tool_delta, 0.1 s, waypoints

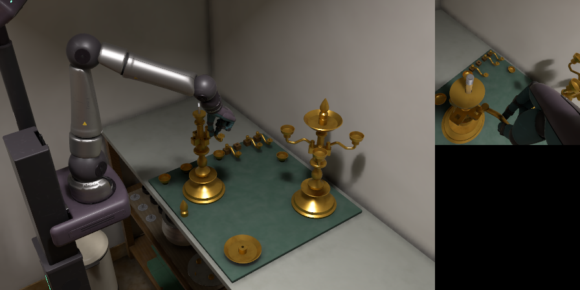R -37 941 1365, -24 97 1, 74 18 65, 0, tips 15 37 124, 16 56 125, 7 45 65, -10 42 57, -21 41 52. Base. Camera 1258, -2 59 81, 100 3 0

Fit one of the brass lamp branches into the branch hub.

R504497506500500501500t501507498i501493498m500500500r500500500l501499501 B500500500
